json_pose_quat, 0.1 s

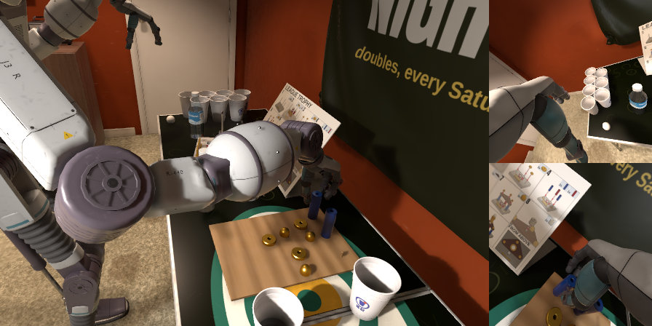R 759 -230 94, 2 1 -100, 97 23 2, 44, tips 21 26 153, 34 90 154, 9 91 154. L 314 581 374, 2 2 -100, -87 -50 -3, 119, tips 21 14 152, 30 -130 154, 6 -130 154. Base. Camera 333 -846 624, 26 81 -52, 96 -28 5
{"right": {"position": [0.759, -0.230, 0.094], "rotation": [0.005, 0.620, 0.785, 0.009], "gripper": 0.044, "thumb": [0.021, 0.026, 0.153], "index": [0.034, 0.090, 0.154], "middle": [0.009, 0.091, 0.154]}, "left": {"position": [0.314, 0.581, 0.374], "rotation": [0.014, -0.866, 0.500, -0.003], "gripper": 0.119, "thumb": [0.021, 0.014, 0.152], "index": [0.030, -0.130, 0.154], "middle": [0.006, -0.130, 0.154]}, "base": [0.000, 0.000, 0.000]}

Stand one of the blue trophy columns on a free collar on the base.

{"right": {"rotation": [0.007, 0.621, 0.784, 0.009], "gripper": 0.041, "thumb": [0.021, 0.029, 0.153], "index": [0.034, 0.087, 0.154], "middle": [0.009, 0.088, 0.154]}, "left": {"rotation": [0.013, -0.865, 0.501, -0.002]}}
